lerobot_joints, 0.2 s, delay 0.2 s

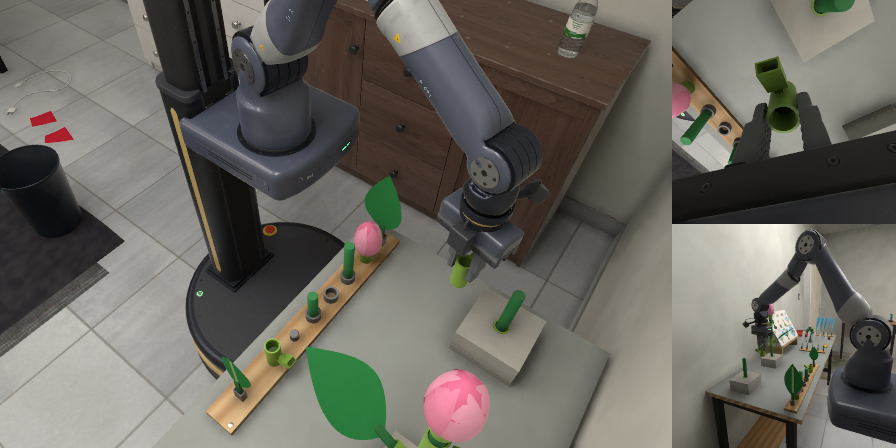R joints 11 41 81 0 58 -87, 538 -96 224, 0 0 -100, 97 -24 0, 27. Torso joints 544. Base. Camera 641 -575 850, -38 52 -77, 79 61 2
{"j1.pos": 11.4, "j2.pos": 41.4, "j3.pos": 80.8, "j4.pos": -0.1, "j5.pos": 57.8, "j6.pos": -87.2, "grip.pos": 24, "t1.pos": 544.0, "forward.pos": 0.0, "left.pos": 0.0, "turn_left.pos": 0.0}

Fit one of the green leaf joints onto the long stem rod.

{"j1.pos": 5.9, "j2.pos": 45.6, "j3.pos": 70.4, "j4.pos": 0.0, "j5.pos": 63.9, "j6.pos": -95.3, "grip.pos": 0, "t1.pos": 544.0, "forward.pos": 0.0, "left.pos": -0.1, "turn_left.pos": 0.0}
